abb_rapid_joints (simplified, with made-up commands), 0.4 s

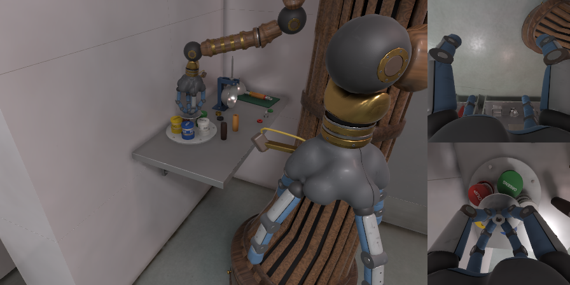R joints -15 -20 38 93 9 -71 -109, 348 -490 120, 7 -10 -99, 7 99 -10, 24, tips 0 -22 178, 22 0 178, 0 21 178, -21 0 178. L joints -62 -41 71 116 39 -98 93, 397 516 361, 0 0 -100, 0 -100 0, 195, tips 0 110 179, 110 0 179, 0 -110 179, -110 0 179. Torso joints 745. Base. Camera 657 767 733, -27 -80 -53, -95 33 -1
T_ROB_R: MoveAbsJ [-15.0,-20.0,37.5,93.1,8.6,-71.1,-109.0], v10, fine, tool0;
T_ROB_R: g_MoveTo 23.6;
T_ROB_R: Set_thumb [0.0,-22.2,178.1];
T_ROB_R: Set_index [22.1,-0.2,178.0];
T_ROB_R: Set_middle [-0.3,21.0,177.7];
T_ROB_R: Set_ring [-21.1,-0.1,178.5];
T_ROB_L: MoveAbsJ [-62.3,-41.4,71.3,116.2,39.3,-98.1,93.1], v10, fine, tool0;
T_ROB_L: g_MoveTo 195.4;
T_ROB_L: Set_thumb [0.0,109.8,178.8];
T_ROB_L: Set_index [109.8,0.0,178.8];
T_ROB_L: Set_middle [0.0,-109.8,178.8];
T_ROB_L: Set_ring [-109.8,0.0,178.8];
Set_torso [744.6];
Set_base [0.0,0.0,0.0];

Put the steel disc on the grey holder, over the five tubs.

T_ROB_R: MoveAbsJ [-15.1,-19.8,37.6,92.1,8.5,-70.3,-109.1], v20, fine, tool0;
T_ROB_R: g_MoveTo 8.8;
T_ROB_R: Set_thumb [0.0,-11.1,172.9];
T_ROB_R: Set_index [6.3,-1.7,169.9];
T_ROB_R: Set_middle [-0.8,5.2,168.9];
T_ROB_R: Set_ring [-4.3,-0.2,169.7];
Set_base [-0.1,0.0,0.0];
